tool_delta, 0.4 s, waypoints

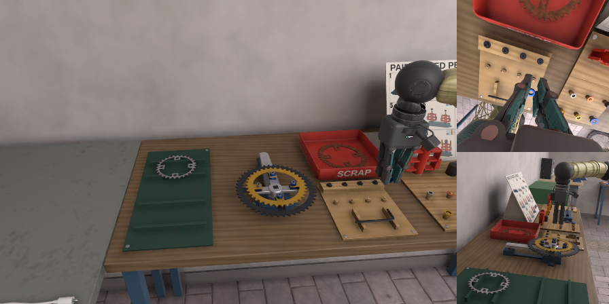R 384 469 618, -1 100 0, 100 1 7, 14. Camera 558, -1 55 84, 100 2 0

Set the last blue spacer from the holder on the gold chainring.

R508346483500500500486
